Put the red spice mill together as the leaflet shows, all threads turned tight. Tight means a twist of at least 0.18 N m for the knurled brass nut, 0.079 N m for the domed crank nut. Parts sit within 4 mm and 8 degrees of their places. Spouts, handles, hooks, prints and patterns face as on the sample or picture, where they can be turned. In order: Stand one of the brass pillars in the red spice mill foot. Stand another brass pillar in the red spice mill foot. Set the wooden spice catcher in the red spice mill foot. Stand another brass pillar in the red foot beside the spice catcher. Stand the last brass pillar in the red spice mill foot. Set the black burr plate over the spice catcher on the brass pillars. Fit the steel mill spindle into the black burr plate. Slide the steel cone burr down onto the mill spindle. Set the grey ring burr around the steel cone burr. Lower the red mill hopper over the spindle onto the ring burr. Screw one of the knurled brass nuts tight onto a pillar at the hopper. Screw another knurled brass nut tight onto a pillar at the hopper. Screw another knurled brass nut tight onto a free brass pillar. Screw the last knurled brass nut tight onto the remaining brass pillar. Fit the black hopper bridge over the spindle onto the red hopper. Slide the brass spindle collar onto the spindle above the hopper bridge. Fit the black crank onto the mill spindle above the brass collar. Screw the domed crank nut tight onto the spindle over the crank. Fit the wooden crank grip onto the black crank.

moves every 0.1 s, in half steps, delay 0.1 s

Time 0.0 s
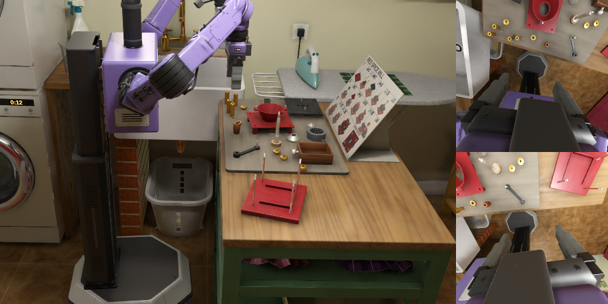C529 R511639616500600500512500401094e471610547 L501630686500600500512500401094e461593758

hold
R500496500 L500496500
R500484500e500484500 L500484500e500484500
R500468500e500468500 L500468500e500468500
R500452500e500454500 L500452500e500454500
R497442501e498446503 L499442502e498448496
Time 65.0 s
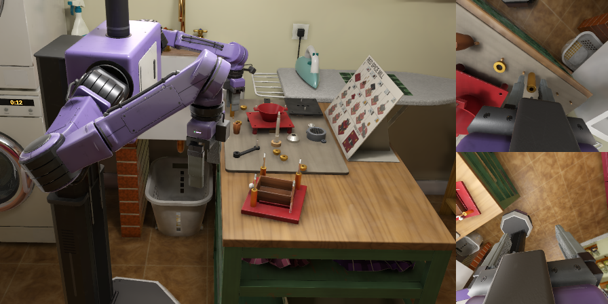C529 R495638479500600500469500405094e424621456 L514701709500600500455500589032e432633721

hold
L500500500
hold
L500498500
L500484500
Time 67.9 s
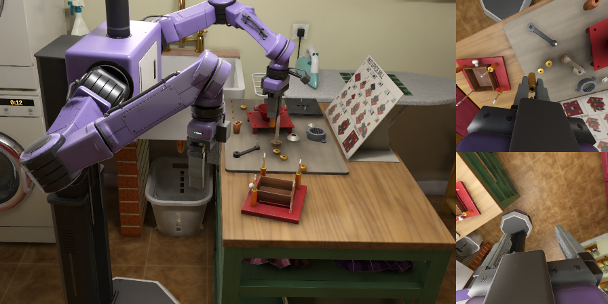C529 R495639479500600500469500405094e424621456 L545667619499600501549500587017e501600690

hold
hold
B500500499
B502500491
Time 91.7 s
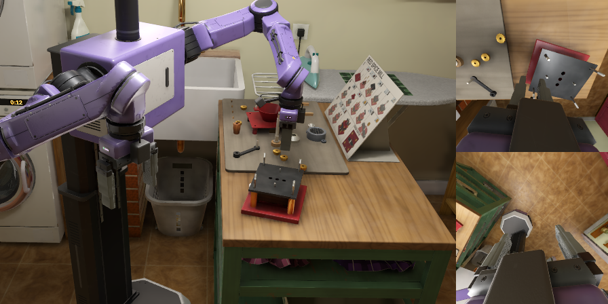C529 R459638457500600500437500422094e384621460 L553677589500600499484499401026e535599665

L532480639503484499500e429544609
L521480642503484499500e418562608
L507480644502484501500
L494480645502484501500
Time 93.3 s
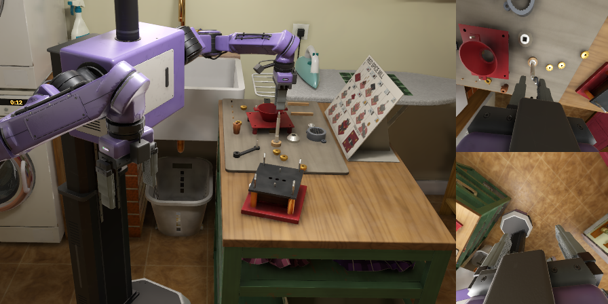C529 R459638457500600500437500422094e384621460 L553673651500600500509500400026e490635704

L501510498500502500500
L501520498498504499500
L500536500498504499500
L500546500
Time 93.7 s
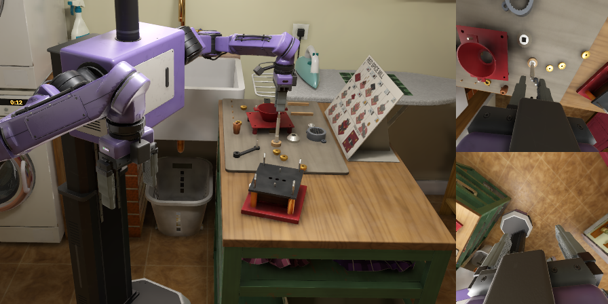C529 R459638457500600500437500422094e384621460 L553675651500600500507500400026e490635704

L500544500500502500500
L502532501
L500516500
L500506500
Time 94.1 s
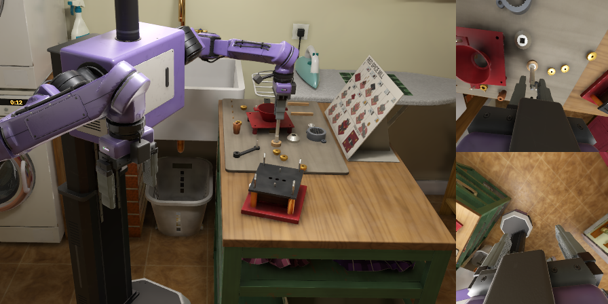C529 R459638457500600500437500422094e384621460 L553683651500600500506500400026e488638704

hold
L500500500
hold
L500500500500500500474
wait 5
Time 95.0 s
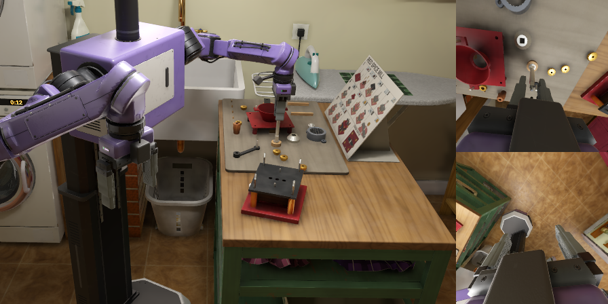C529 R459638457500600500437500422094e384621460 L553683651500600500506500400015e488638704

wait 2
L500498500
L500484500
L501466496
L505450479500502500500
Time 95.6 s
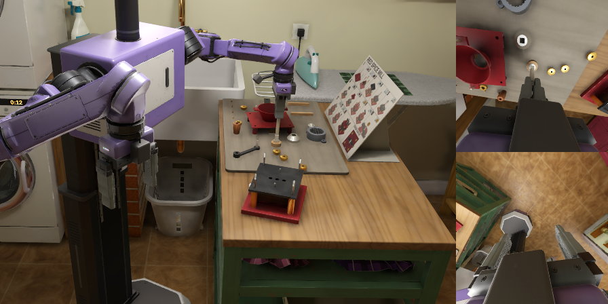C529 R459638457500600500437500422094e384621460 L553681651500600500506500400007e488638704

L512442453500504500500
L522446416500508500500
L529456382500512500500
L526466361500514500500
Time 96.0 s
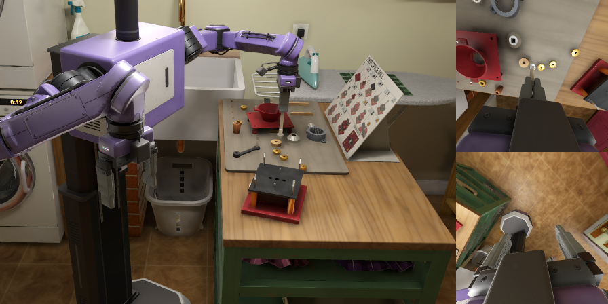C529 R459638457500600500437500422094e385621460 L556672641500600500503500400007e497630703

L519468354500514500500
L507468353498514499500
L496468352498514499500
L479468356498516499500
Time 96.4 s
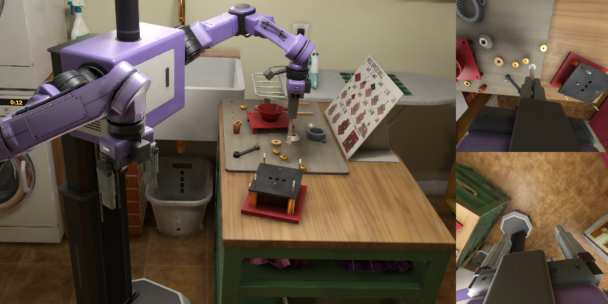C529 R459638457500600500437500422094e384621460 L559666614500600501494501400007e518609690

L466468357498516499500
L458466358498516499500
L454466361497516501500e538442386
L456466369497514501500e530456390
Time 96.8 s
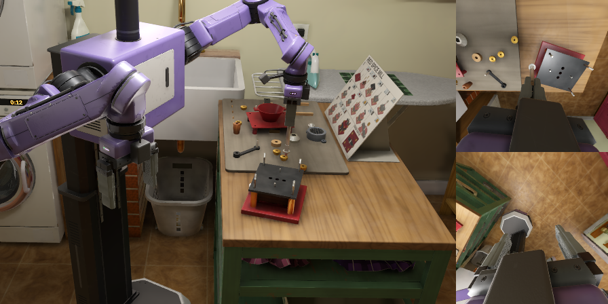C529 R459638457500600500437500422094e385621460 L553660588500600501484501401007e530593670

L461472382497514501500e523468397
L472482409498512499500e514478418
L483496436
L492508466
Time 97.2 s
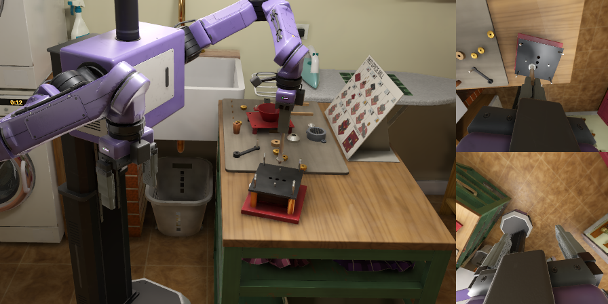C529 R459639457500600500437500422094e384621460 L546656568500600501475501403007e534585651

L497514486497502501500
L501512498
L501508503
hold
